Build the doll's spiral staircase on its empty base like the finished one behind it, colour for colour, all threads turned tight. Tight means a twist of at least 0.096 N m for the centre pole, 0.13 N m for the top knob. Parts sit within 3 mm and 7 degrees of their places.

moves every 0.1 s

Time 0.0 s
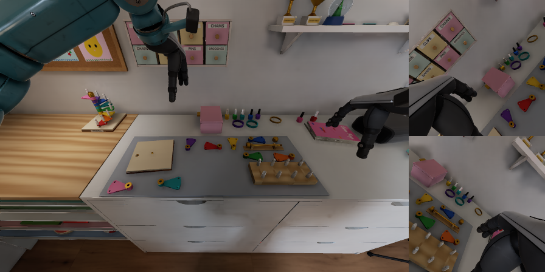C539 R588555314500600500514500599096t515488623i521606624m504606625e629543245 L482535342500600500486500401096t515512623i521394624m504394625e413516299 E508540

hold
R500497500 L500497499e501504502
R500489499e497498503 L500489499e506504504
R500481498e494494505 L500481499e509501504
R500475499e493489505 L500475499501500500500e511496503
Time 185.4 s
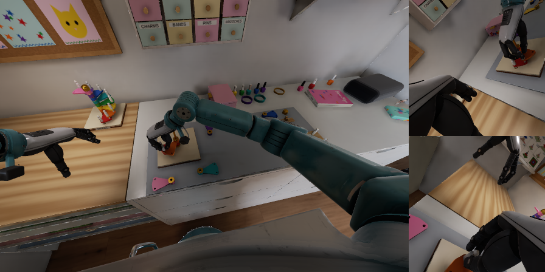C551 R459611322496600500400496505011t515532625i524556626m506560626e553575306 L407591300500600500478500402096t515512623i521394624m504394625e365540213 E488552

R500479500t500489500i500516500m500511500
R500469500t500492500i500512500
R501459501499501501500t500496500
R505452503500505500500
R512450505500511500500
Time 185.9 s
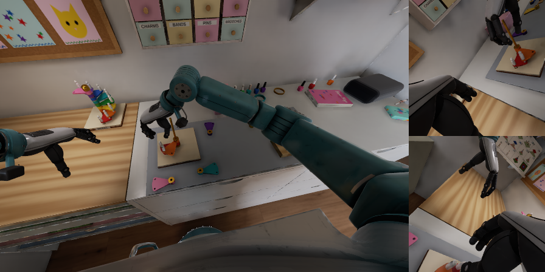C551 R460591323496600500401496510032t515524625i524570626m506570626e553568310 L407591300500600500478500402096t515512623i521394624m504394625e365540213 E488552

R524456510500519500500
R536464515500525499500
R543474519500530499500
R545482520499533499500
R545489520499534500500
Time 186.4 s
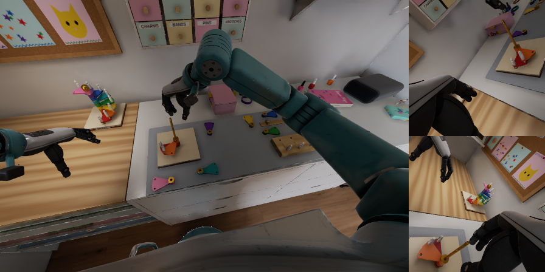C551 R481575332497600501418497558032t515523625i524570626m506570626e566561313 L406591300500600500478500402096t515512623i521394624m504394625e365540213 E488552

R544493520500535499500e526493499
R543497519500536499500
R542498519499536499500
R541501518499537499500
R540503518499537499500e512493499
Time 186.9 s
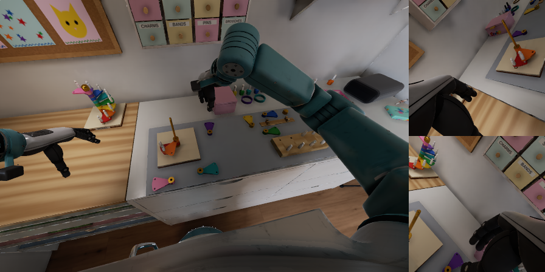C551 R504574342498600502472498596032t515523625i524570626m506570626e576558311 L407590300500600500478500402096t515512623i521394624m504394625e365540213 E488552

R538505517500535499500e516483500
R537507517500534499500e516476501
R537509516499534500500e514475501
R537511517499535500500e511477501
R538513517499536500500e508479500
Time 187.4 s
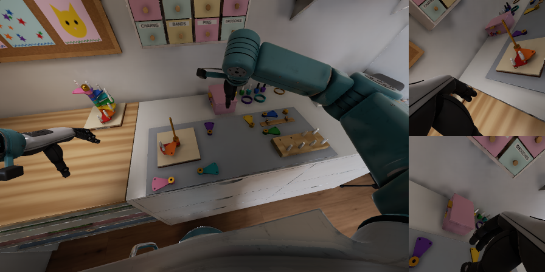C551 R524578351500600501535499594032t515523625i524570626m506570626e584547311 L407590300500600500478500402096t515512623i521394624m504394625e365540213 E488552

R539516517499537500500e505481500
R538519517500537500500e504484500
R538522517500536499500e501487501
R537526517500535500500e499490501
R536530516500534500500e496492502
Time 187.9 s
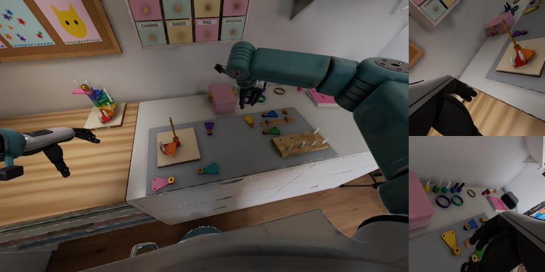C551 R544590360500600500586500551032t515523625i524570626m506570626e586540312 L407590300500600500478500402096t515512623i521394624m504394625e365540213 E488552

R534536515500533500500e492496503
R531539514500530500500e489504504
R525538511500525500500e489513503
R519536508500519500500e489518502
R512533505500512500500
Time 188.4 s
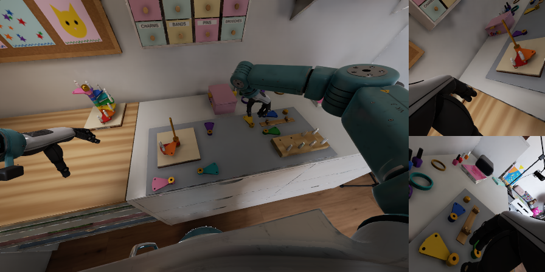C551 R558610366500600499600500507032t515523625i524570626m506570626e581543313 L406590300500600500478500402096t515512623i521394624m504394625e365540213 E488552

R508528504501507500500
R504523502
R502517501500501500500
R500510500
R500505500
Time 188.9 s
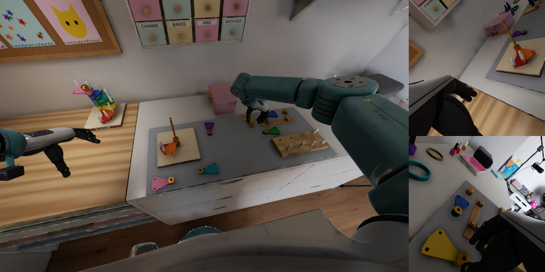C551 R560620367500600499600500503032t515523625i524570626m506570626e578549313 L407591300500600500478500402096t515512623i521394624m504394625e365540213 E488552

hold
hold
hold
R499504500
R499508500
R499513500
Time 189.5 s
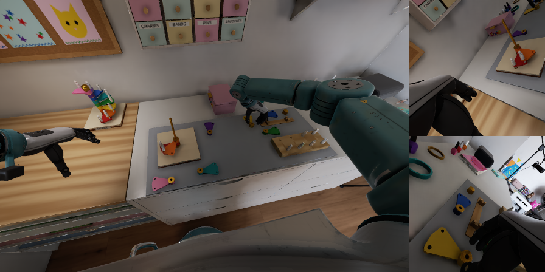C551 R559622367500600499600500503032t515523625i524570626m506570626e577551313 L407591300500600500478500402096t515512623i521394624m504394625e365540213 E488552

R500514500
R500512500
R500508501
hold
hold
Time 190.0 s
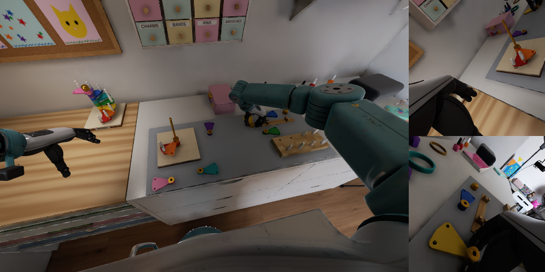C551 R559627367500600499600500503032t515523625i524570626m506570626e575554313 L407591300500600500478500402096t515512623i521394624m504394625e365540213 E488552

hold
Rt500507500i500492500m500494500
R500500500
Rt500507499i500492499m500494499
Rt500506499i500492499m500494499
Rt500500499i500495500m500494500
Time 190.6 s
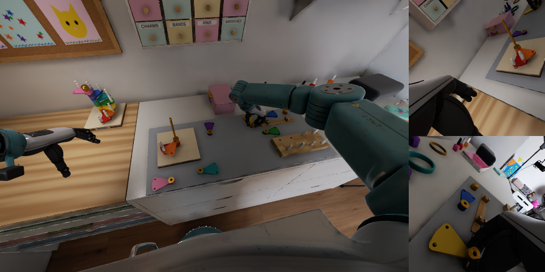C551 R559627367500600499600500503018t515530624i524562626m506564625e575554313 L407591300500600500478500402096t515512623i521394624m504394625e365540213 E488552

Rt500501500i499499500m500499500
Rt501506499i499499499m500499499
Rt501511497i499498498m500498498
hold
Rt500509498i499495499m500495498
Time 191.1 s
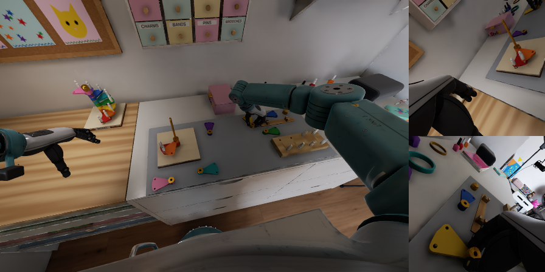C551 R559627367500600499600500503015t516532624i524561625m506564625e575554313 L407591300500600500478500402096t515512623i521394624m504394625e365540213 E488552

Rm500494498
hold
hold
R500496500
R499489499500498500500
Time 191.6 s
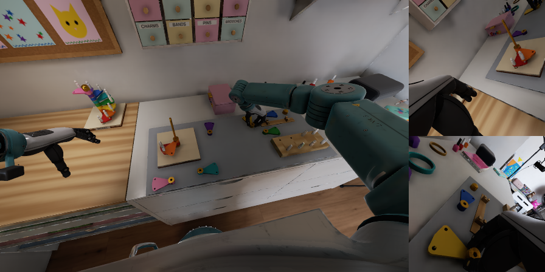C551 R559626367500600499600500503015t515531624i523559626m506563625e576553313 L407591300500600500478500402096t515512623i521394624m504394625e365540213 E488552

R495477498500494500500
R491466497500488500500e513478501
R485457495500480500500e518471499
R480454493500472500500e518471498
R476456492500468500500
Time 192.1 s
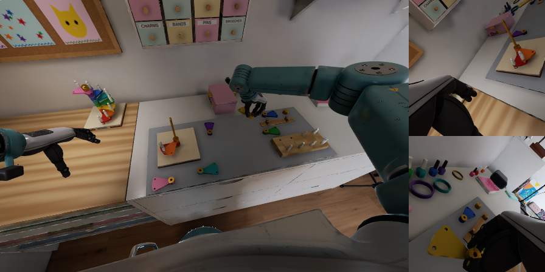C551 R552605365500600500593500537015t515531624i523559626m506563625e583542312 L407590300500600500478500402096t515512623i521394624m504394625e365540213 E488552

R474461492499466500500
R473468491499466500500
R473472491499466500500
R472475491500466500500e512484494
R471477491500465501500e511485494
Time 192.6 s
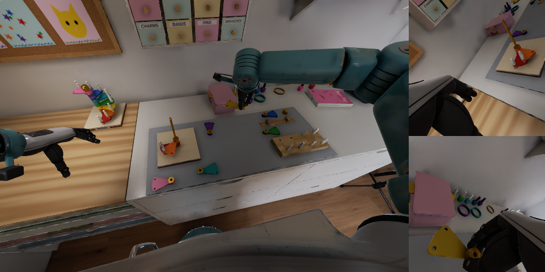C551 R537589360501600500552500585015t515531624i523559626m506563625e590532310 L407590300500600500478500402096t515512623i521394624m504394625e365540213 E488552

R471479490499464501500e508489495
R470480490499464500500e508490495
R469482490500464500500e506492496
R468483489500463500500e504494497
R467485489500463500500e503495498
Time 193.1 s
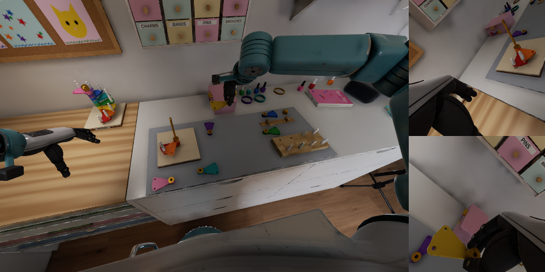C551 R521580354501600500487500599015t515531624i523559626m506563625e594527308 L406590300500600500478500402096t515512623i521394624m504394625e365540213 E488552

R466486489500463501500
R466488489499463501500
R466488489499464500500
R465490488500465500500
R463491488500465500500
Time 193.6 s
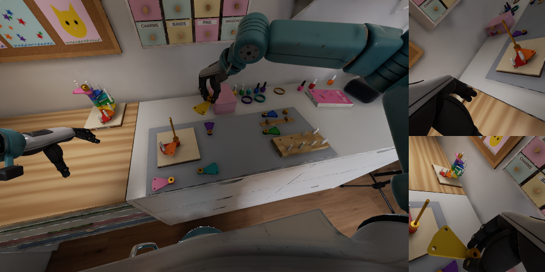C551 R502573348501600500429501570015t515531624i523559626m506563625e590526309 L407590300500600500478500402096t515512623i521394624m504394625e365540213 E488552

R461492487500464500500e476501510
R460493487500465501500e471502511
R459496486500467501500e467504511
R460498486500470500500
R462499488501474500500
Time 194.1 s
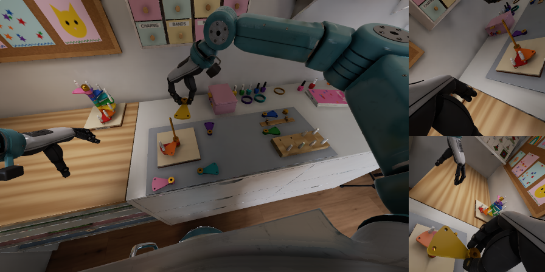C551 R481571341501600500402501517015t515531624i523559626m506563625e574528315 L407590300500600500478500402096t515512623i521394624m504394625e365540213 E488552

R466501489501479500500
R471504490500486500500
R477506492500491500500
R484509495
R490511497501498501500
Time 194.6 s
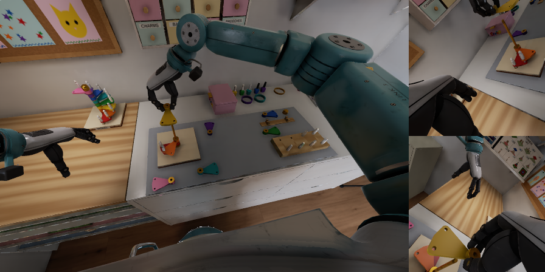C551 R468573337501600501400501498015t515531624i523559626m506563625e559532317 L407590300500600500478500402096t515512623i521394624m504394625e365540213 E488552

R496511498i500497499
R499508499500500500500
hold
hold
R500500500
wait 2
R501501499499501500500
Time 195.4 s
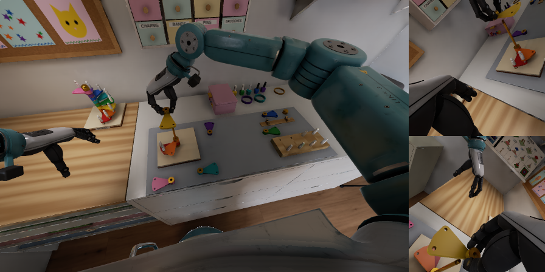C551 R467577336500600501400500497015t515531624i524559626m506563625e559534317 L407590300500600500478500402096t515512623i521394624m504394625e365540213 E488552

R502502499498501500500
R503505498496502500500
R504506498495503500500e504501500
R504506498496503500500
R503504498497503500500
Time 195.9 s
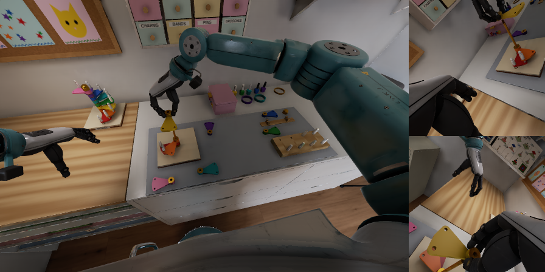C551 R469579335500600495400500501015t515531624i524559626m506563625e560534317 L407590300500600500478500402096t515512623i521394624m504394625e365540213 E488552

R501505499
R500506500
R500507500
R500508500
R500507500
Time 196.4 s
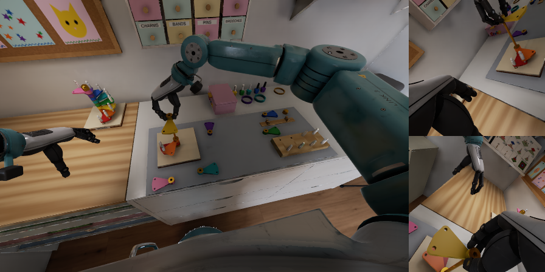C551 R469582335500600493400500503015t515531624i524559626m506563625e561536317 L407590300500600500478500402096t515512623i521394624m504394625e365540213 E488552

R500506500
R500504500
hold
hold
hold
R500501500501500500500
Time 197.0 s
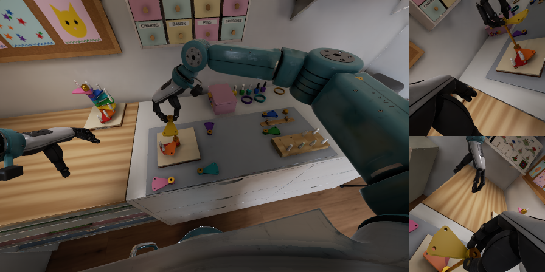C551 R469584335500600493400500503015t515531624i524559626m506563625e561537317 L407590300500600500478500402096t515512623i521394624m504394625e365540213 E488552

R500503500502500500500
R500508500503500501500
R500513499
R500518500500501500500
R500520500498501500500
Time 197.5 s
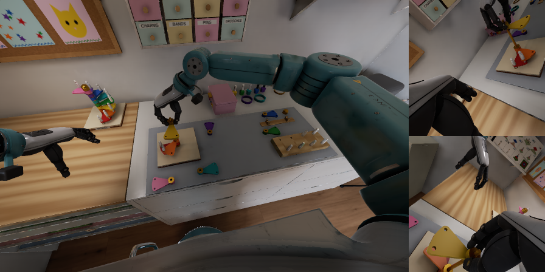C551 R469590335500600496400500503015t515531624i524559626m506563625e562540317 L407590300500600500478500402096t515512623i521394624m504394625e365540213 E488552

R500522501494501501500
R500522502489501501500
R500522503485501501500
R500522504484501500500
R500522503486501501500e486517496
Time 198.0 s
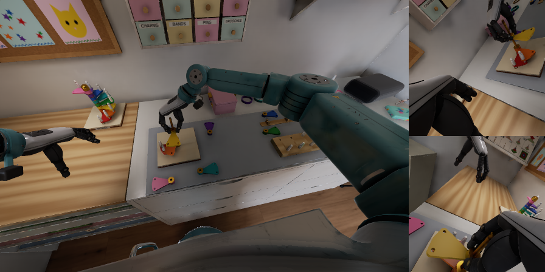C551 R469601335498597475400500505015t515531624i524559626m506563625e557550316 L407590300500600500478500402096t515512623i521394624m504394625e365540213 E488552

R501521502489501501500e488513497
R501519501493500500500
R500516501497500500500
R500510501
R500505501
